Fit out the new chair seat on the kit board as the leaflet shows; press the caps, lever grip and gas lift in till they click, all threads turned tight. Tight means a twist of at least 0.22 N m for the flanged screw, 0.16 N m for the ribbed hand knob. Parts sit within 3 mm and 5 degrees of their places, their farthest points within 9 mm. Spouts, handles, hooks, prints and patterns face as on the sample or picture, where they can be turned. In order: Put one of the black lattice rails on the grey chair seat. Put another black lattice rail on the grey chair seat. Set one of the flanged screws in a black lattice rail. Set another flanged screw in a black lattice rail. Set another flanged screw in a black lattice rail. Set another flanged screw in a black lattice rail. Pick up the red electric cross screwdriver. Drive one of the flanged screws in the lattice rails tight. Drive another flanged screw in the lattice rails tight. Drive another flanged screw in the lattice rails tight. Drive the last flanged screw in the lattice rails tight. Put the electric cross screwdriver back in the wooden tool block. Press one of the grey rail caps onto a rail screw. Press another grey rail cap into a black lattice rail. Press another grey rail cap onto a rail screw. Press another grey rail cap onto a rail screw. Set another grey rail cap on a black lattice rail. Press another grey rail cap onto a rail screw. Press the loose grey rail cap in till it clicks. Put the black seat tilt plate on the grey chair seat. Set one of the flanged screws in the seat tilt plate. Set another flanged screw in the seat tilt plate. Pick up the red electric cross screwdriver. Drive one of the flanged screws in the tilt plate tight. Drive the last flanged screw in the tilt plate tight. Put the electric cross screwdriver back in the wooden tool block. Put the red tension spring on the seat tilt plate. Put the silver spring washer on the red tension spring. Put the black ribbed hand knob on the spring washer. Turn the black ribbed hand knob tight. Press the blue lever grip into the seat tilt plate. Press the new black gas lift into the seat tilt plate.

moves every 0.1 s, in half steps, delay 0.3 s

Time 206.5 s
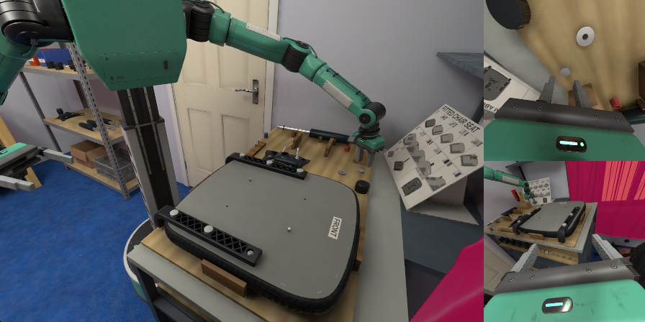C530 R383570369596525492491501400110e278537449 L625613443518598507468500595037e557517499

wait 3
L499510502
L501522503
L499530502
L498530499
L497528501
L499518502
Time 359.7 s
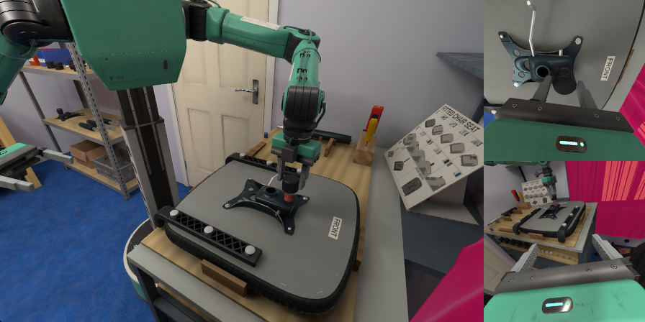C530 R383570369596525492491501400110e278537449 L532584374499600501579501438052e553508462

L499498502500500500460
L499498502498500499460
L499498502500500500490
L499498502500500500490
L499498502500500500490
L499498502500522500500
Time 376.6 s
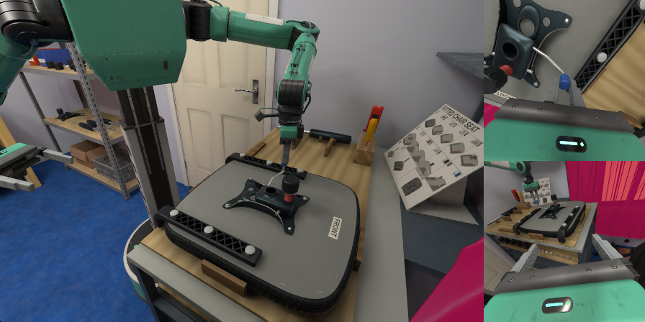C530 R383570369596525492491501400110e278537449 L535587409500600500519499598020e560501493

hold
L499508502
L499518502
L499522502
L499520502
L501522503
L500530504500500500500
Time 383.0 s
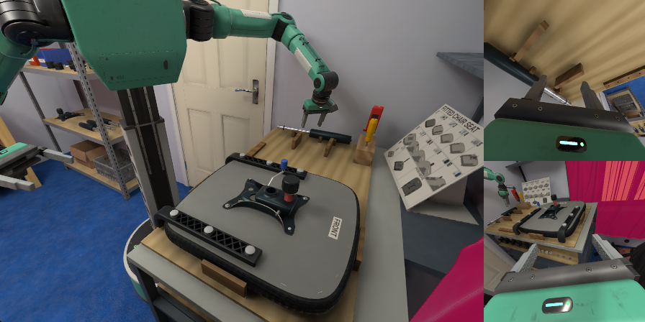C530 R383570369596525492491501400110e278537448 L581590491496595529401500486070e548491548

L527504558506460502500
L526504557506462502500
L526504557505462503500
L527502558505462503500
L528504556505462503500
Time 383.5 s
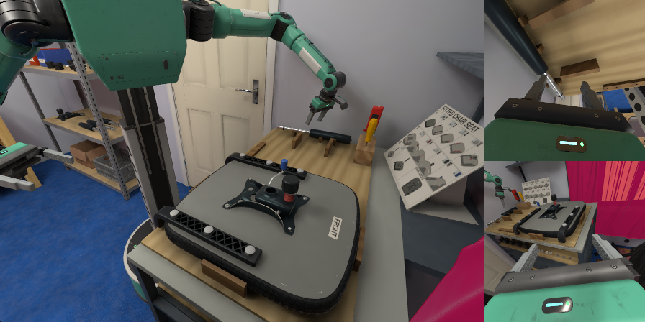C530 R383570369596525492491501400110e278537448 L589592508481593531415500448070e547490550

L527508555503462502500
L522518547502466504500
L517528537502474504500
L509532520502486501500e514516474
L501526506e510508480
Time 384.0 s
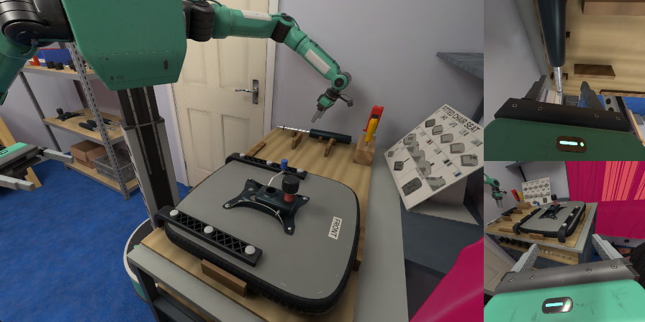C530 R383570369596525492491501400110e278537448 L597594523468591525438500422070e548492548

L498512499
hold
hold
hold
L499498502
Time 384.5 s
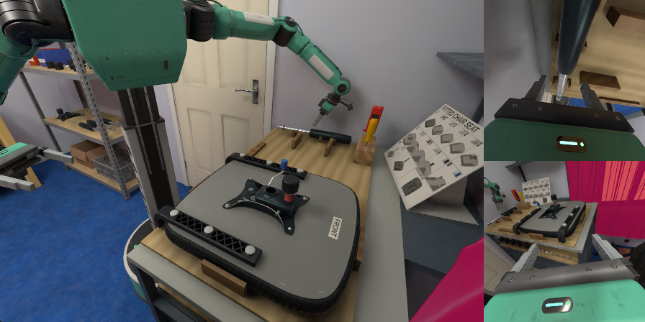C530 R383570369596525492491501400110e278537448 L599601528463590522448500415070e550495543

hold
hold
hold
hold
hold
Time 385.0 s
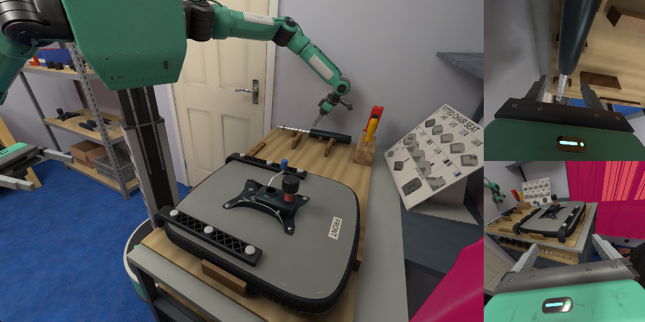C530 R383570369596525492491501400110e278537448 L599601528463590522448500415070e550495543

hold
hold
L496496500
hold
L497496498
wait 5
L496514500
L497532498
L497548498
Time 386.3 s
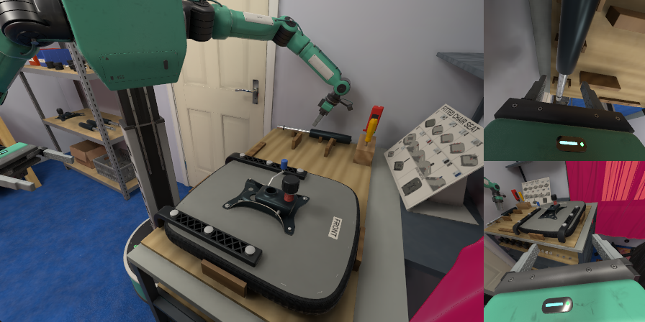C530 R383570369596525492491501400110e278537448 L599601528463590522448500415070e550495543

L498554499
L500554500
L497548501
L497538501
L497526501
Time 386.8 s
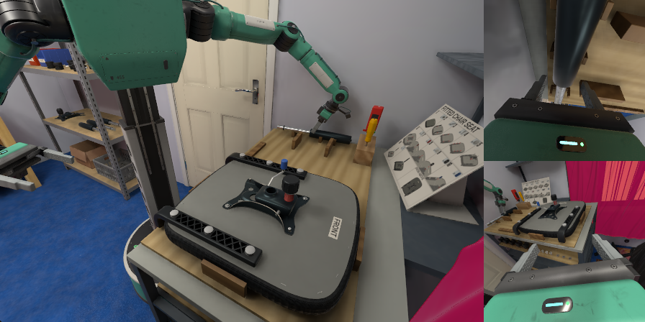C530 R383570369596525492491501400110e278537448 L599611528463590522448500415070e552500538

L497512501
hold
hold
R527494503500498500500 L497496501500498500460
R561490505500494500500 L498494499500498500460
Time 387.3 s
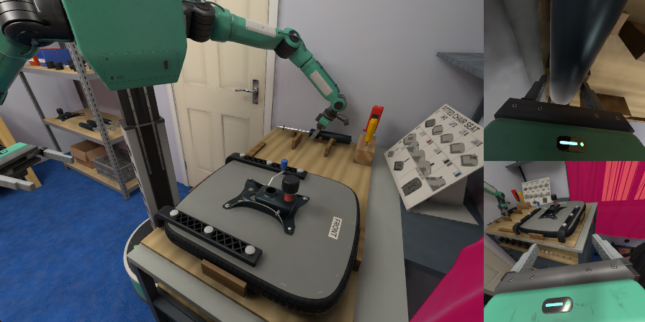C530 R383570369596525492491501400110e278537448 L599621528463590522448499415070e553507532

R588486506498492499500 L498484499500500500460
R602484508498490499500 L498470499500502500460
R605482510501490498500 L498452499500500500490
R603482509501490498500 L498442496499500497490
R603484509498490499500 L491432485497502493490
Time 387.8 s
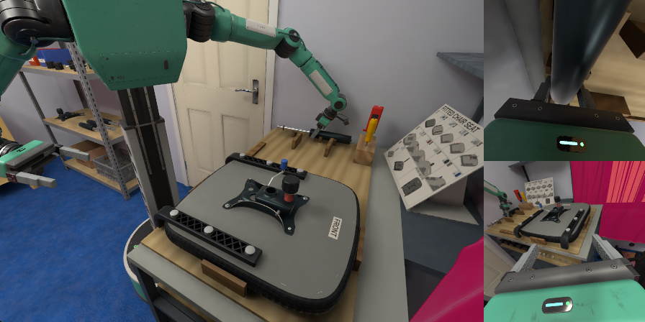C530 R398568371597525496496501400110e278540439 L599619528462590522448499414049e553506533

R605488510498490499500e559558400 L483432468493504489500
R605494510500490500500e580574423 L471436441489506484500
R606498508500490500500 L461442423486510481500
R608504509500490500500 L456442413484512480500
R608508509500490500500 L453440409483510478500
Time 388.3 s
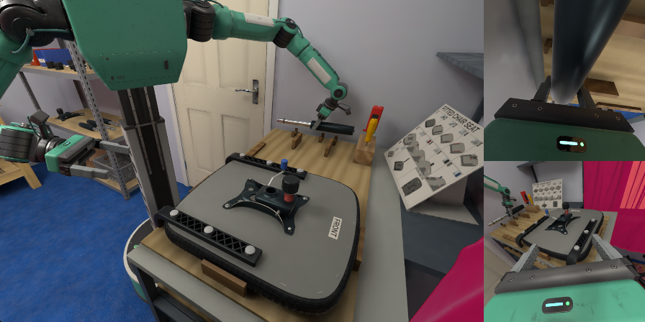C530 R427565373597525505505501400110e286551411 L597605523468592521446500416049e550496543

R606514508500490500500 L452442411482510479500
R606518508500490500500 L452442411482512479500
R606522508500490500500 L452442411482512479500
R605524510500490500500 L452440408480512480500
R605526510499490497500 L452440408480512480500
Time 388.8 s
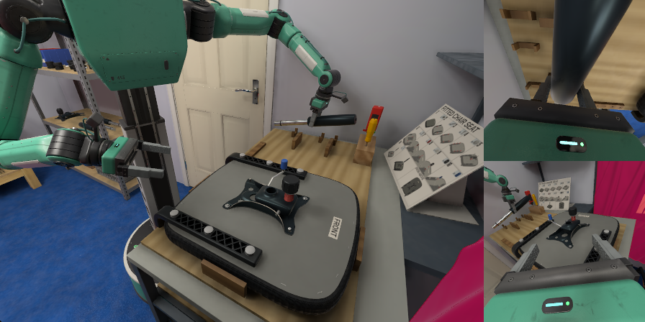C530 R456567376596525514514500401110e314571400 L586592500488599510438500422049e543487556

R602526510498490499500 L452440408480512480500e496504507
R587522508500492500500e595514489 L451442410480512480500
R568518505500494500500 L451442410478512482500
R537508505 L451438410478512482500
L449440409480512483500
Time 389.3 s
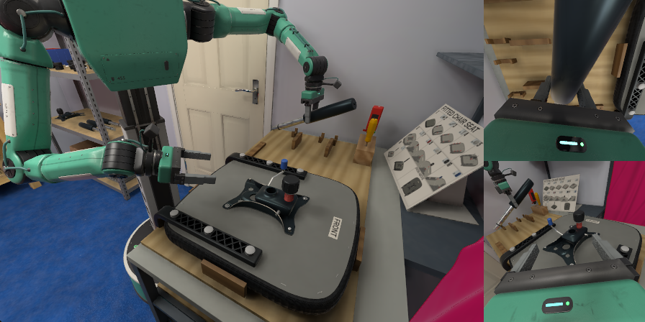C530 R484573379594524522523499403110e342580394 L574578476507600493430500429049e540485560

L449438409478512482500
L449438409477512483500
L451438410477512483500
L451438410477512483500
L450440411477512483500
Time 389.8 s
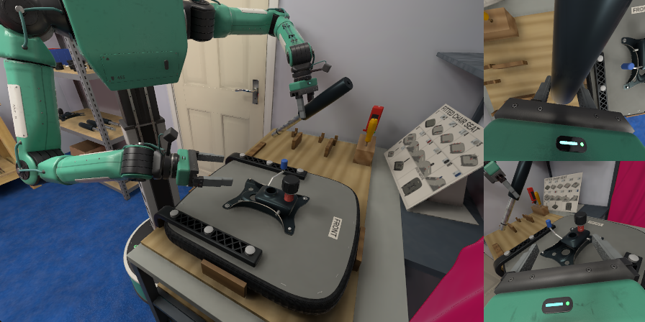C530 R491575379594524524525500403110e352581394 L562564452522594474422500437049e543486557

L448438410476512485500e530508448
L448438410476512485500e531506439
L448436410476512485500e532502435
L445438411476512485500
L447436412475512487500
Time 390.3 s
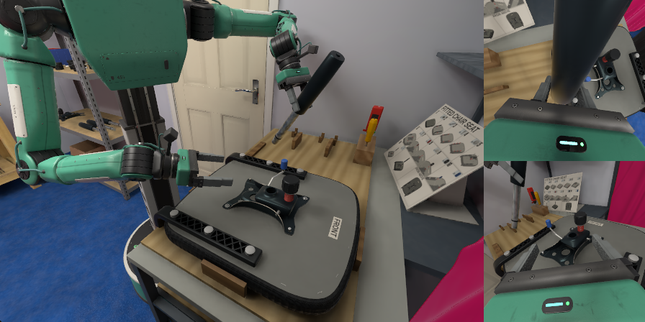C530 R491575379594524524525500403110e352580394 L550549428531583453416500445049e549489546

R497498501 L445438411474514488500
L445440411474514488500
L445446408473512487500
L443454407473512487500e514516403
L444474410474512488500e509524404
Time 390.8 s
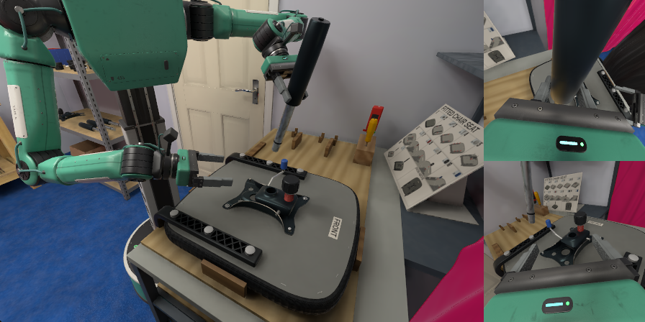C530 R491575379594524524525500403110e352581394 L537535404533566433411500455049e557491527

L448496417476512489500e505534418
L460534439481508493500e497548437
L473562464489506495500e492552460
L486560489e494540484
L496536502e495522497
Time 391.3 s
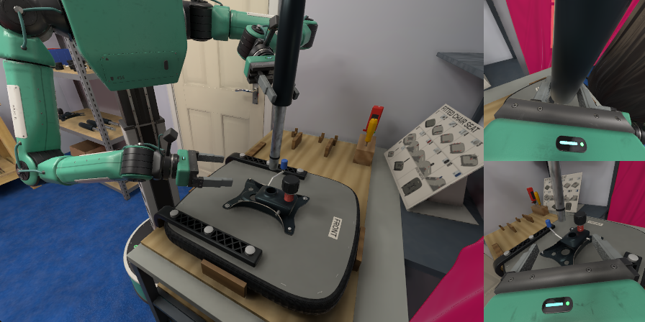C530 R491575379594524524525500403110e352581394 L524529380531545416406500465049e561497503

L497512505e498508499
Le500502500
L496496502498500499500
hold
hold
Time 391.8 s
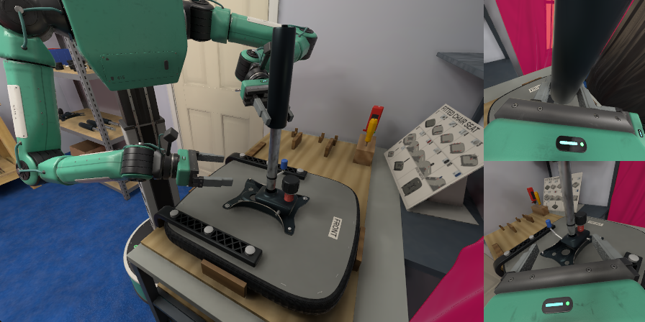C530 R491575379594524524525500403110e352581394 L522540377530543415406499467049e560505498

hold
hold
R494496501
R493496500 L496492502
hold
hold
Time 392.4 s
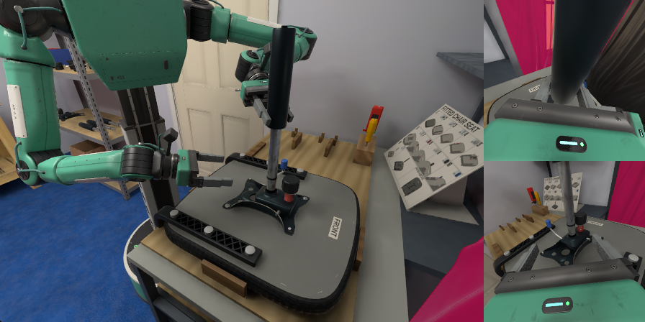C530 R491575379594524524525500403110e352581394 L522541377530542414406499467049e560506499

R497498501
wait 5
L495502504498500499500
L496508507497500498500
L497512505
L496510502
L494510501
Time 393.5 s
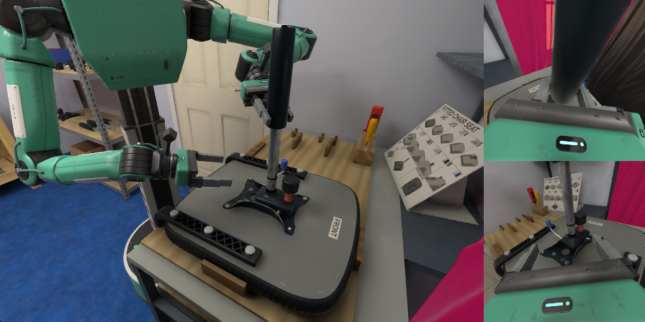C530 R491575379594524524525500403110e351580394 L522541377530542414406500467049e560506499

L496510502
L496510502
L496508502e500500496
L496502502
L496498502
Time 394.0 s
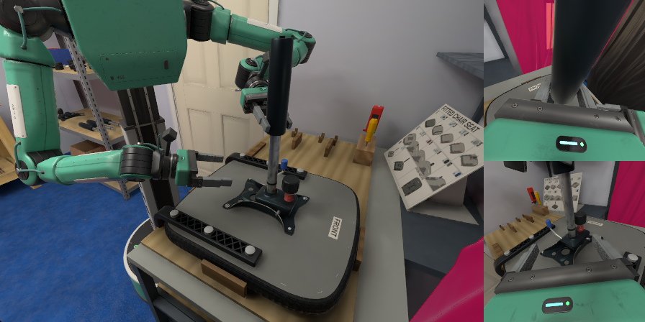C530 R491575379594524524525500403110e351580394 L522545377530541414406500467049e559509499

hold
hold
L496500502
L496510502
L496516502
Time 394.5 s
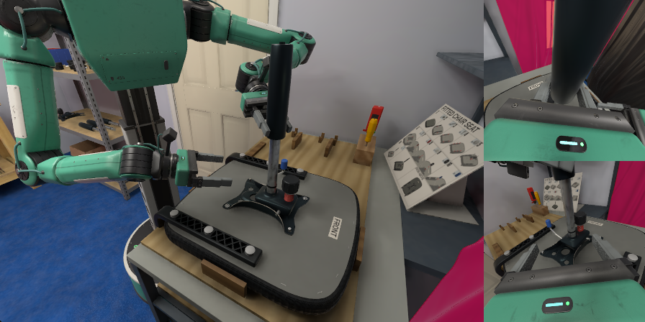C530 R491575379594524524525500403110e351581394 L522548377530541414406500467049e559509499

L496516502
L496514502
L496514502
L496522502
L499530502
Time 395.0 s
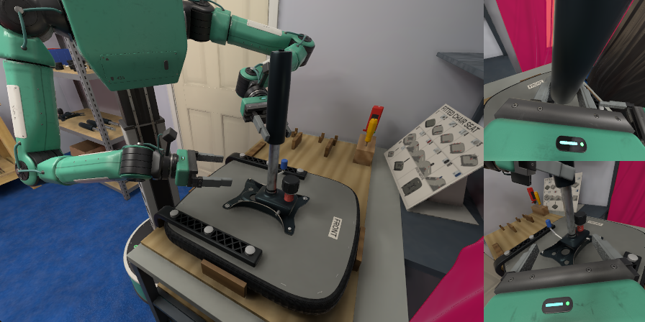C530 R491575379594524524525500403110e351581394 L522551377530541414406499467049e558512499

L502532501
hold
hold
hold
L498520503
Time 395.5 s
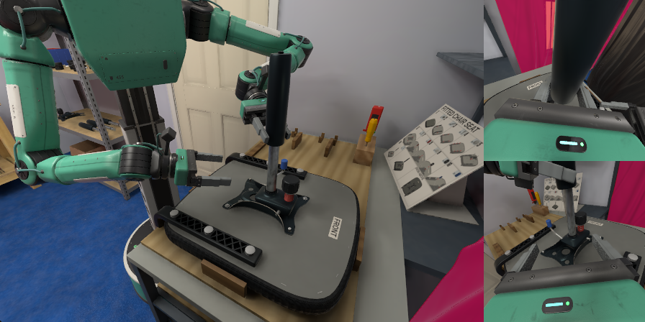C530 R491575379594524524525500403110e351581394 L522552377531538413406500467050e558513499

L497512505
L495504504
L495496504
L495492504e503486492
L495490504e505484496
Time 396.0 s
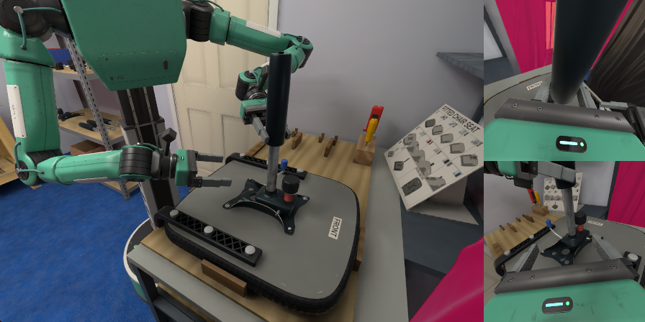C530 R491575379594524524525500403110e352581393 L522552377531538413406500467049e558513499

hold
hold
R467488500500502500500 L496492502502500501530
R437476498500504500500
R411468495500508500500
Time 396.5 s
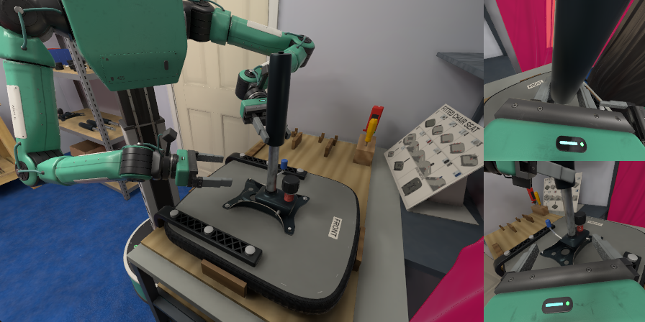C530 R491575379594524524525500403110e351581394 L522552377531540414406500466049e558512499

R399468495501508498500 L494500506
R393472494501508498500 L491492522
R393480494500510500500 L484482544
R392488495500510500500e393464531 L479480560504500500500
R391496497501510498500 L474488567511500502500
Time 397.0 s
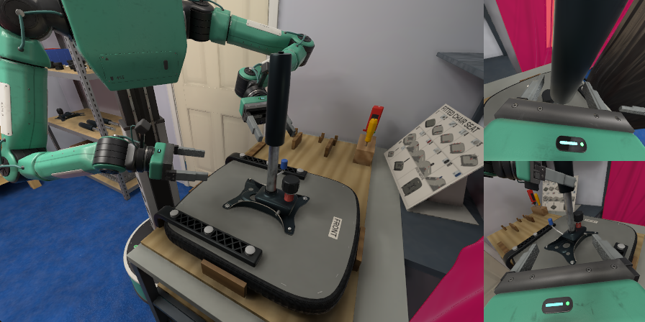C530 R474569378595524520520500402110e336578396 L522551377530541414406499466079e558511499

R405500497501508498500 L474512567522500507500
R427502496500506500500 L474536567530500512500e503478521
R462502497 L476546568536500514500
L476546568537500512500
L478540564535500513500
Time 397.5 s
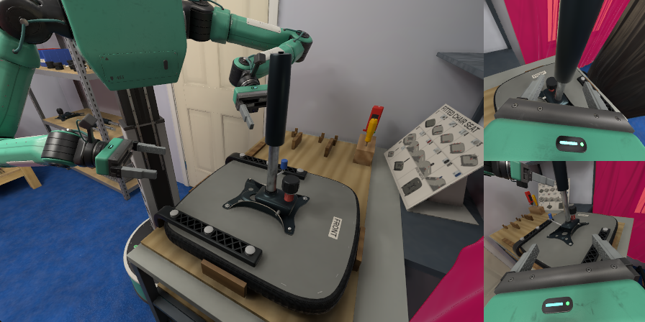C530 R447567376597524511511501401110e307568402 L516549392529548418406500466079e559508508

R499498502 L482532555529500511500
L486518534517500506500
hold
hold
L500498500
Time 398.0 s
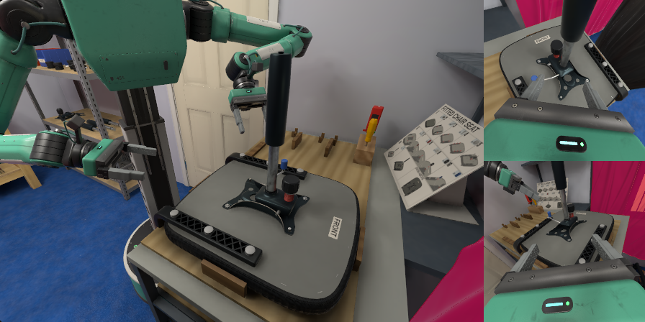C530 R442567375597524510510501401110e302565403 L511560408522574436406500467079e559504512

hold
hold
R499500502 L499500502
R501500503
L501500503
hold
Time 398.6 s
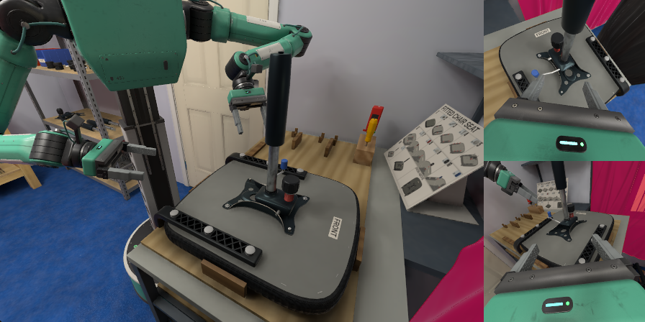C530 R442567375597524510510501401110e302565403 L510561410522576438406500467079e559504512

hold
hold
R497500501
hold
hold
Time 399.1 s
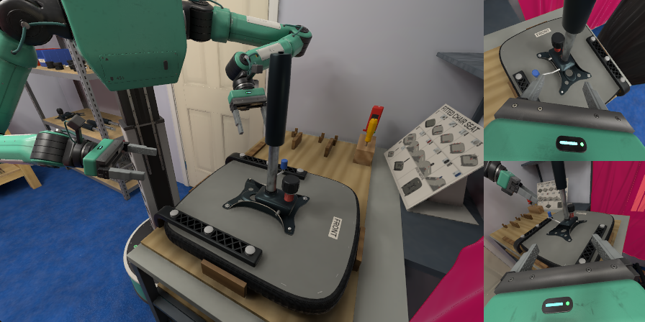C530 R442568375597524510510501401110e302565403 L510561410522576438406500467079e559504513

hold
hold
hold
hold
hold
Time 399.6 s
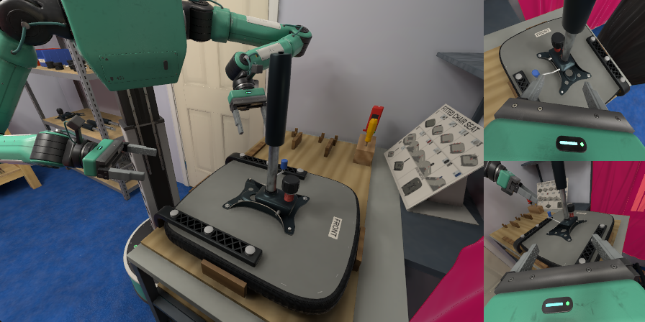C530 R442568375597524510510501401110e302565403 L510561410522576438406500467079e559504513

hold
hold
hold
hold
hold
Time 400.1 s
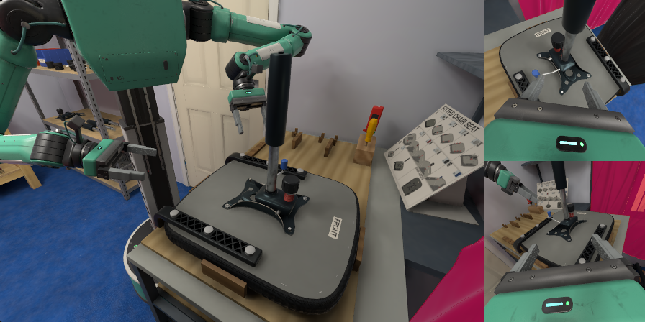C530 R442568375597524510510501401110e302565403 L510561410522576438406500467079e559504513

done
